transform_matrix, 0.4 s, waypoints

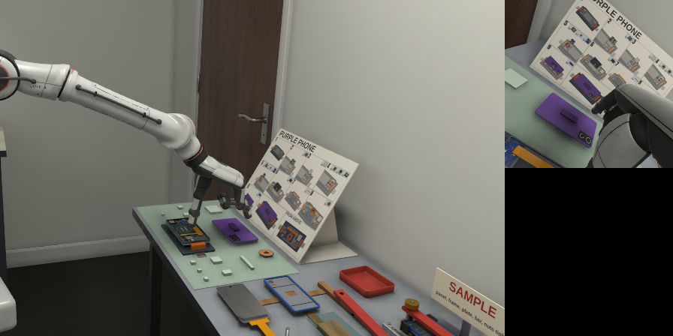R 701 -178 853, 5 -1 -100, 98 -21 5, 100, tips 22 -16 175, 22 149 176, 9 61 106, -14 57 94, -31 56 85. Base. Camera -102 -1286 1395, 61 75 -28, 79 -61 8
matrix: 0.214 0.976 0.049 0.701 0.977 -0.214 -0.009 -0.178 0.002 0.049 -0.999 0.853; gripper: 0.100; thumb: 0.022 -0.016 0.175; index: 0.022 0.149 0.176; middle: 0.009 0.061 0.106; ring: -0.014 0.057 0.094; little: -0.031 0.056 0.085
base: 0.000 0.000 0.000

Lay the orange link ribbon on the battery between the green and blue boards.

matrix: 0.213 0.976 0.049 0.724 0.977 -0.213 -0.010 -0.179 0.001 0.050 -0.999 0.837; thumb: 0.021 -0.016 0.175; little: -0.031 0.056 0.084
